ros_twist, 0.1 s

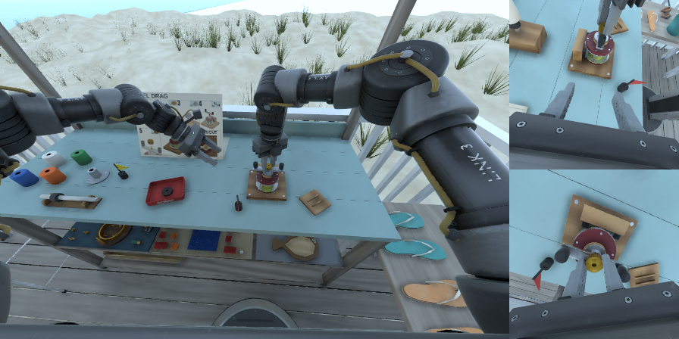R 582 -43 136, 0 0 -100, 50 -86 0, 27. L 592 150 169, -3 -70 -71, -100 5 0, 61. Base. Camera 131 2 575, 70 1 -72, 2 -100 0

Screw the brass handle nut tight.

right_twist: {linear: {x: 0.000, y: 0.000, z: 0.000}, angular: {x: 0.00, y: 0.00, z: 0.00}}
right_gripper: {position: 0.036}
left_twist: {linear: {x: 0.000, y: 0.000, z: 0.000}, angular: {x: 0.00, y: 0.00, z: 0.00}}
left_gripper: {position: 0.061}
cmd_vel: {linear: {x: 0.000, y: 0.000}, angular: {z: 0.00}}
